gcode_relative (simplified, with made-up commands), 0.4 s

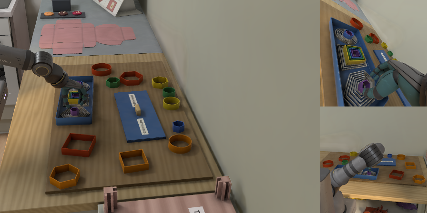R 461 -128 923, 0 1 -100, 88 47 0, 35, tips 13 15 105, 18 63 106, 3 63 106. Base. Camera 517 -1439 1661, 17 85 -50, 98 -17 3

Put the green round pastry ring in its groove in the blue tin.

G91 G1 X0.3 Y-0.3 Z5.0 A0.0 B0.0 C0.0 S34.3
M100 (thumb) -0.1 1.1 0.0
